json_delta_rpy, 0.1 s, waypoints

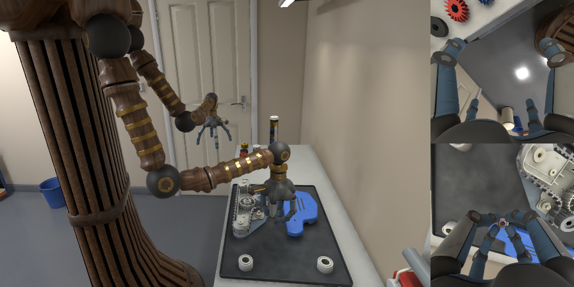R 597 -266 104, 0 0 -100, 62 78 0, 22, tips 0 -20 179, 21 0 178, 1 22 179, -21 0 179. L 480 551 144, 0 0 -100, 0 -100 0, 195, tips 0 110 179, 110 0 179, 0 -110 179, -110 0 179. Base. Camera 252 -1084 775, 13 92 -37, 98 -17 -6

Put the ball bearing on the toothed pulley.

{"right": {"position": {"x": -4.8, "y": 92.1, "z": 0.0}, "rotation": {"roll": 0.1, "pitch": 0.3, "yaw": -14.3}, "grip": 0.04, "thumb": {"thumb_x": 0.0, "thumb_y": 6.5, "thumb_z": -3.3}, "index": {"index_x": -8.4, "index_y": -0.1, "index_z": -3.8}, "middle": {"middle_x": -0.1, "middle_y": -10.2, "middle_z": -4.6}, "ring": {"ring_x": 8.0, "ring_y": 0.0, "ring_z": -4.1}}, "left": {"position": {"x": 0.6, "y": 0.1, "z": 0.0}, "rotation": {"roll": 0.0, "pitch": -0.1, "yaw": 0.0}}, "base": {"forward": -0.2, "left": 0.0, "turn_left": 0.0}}
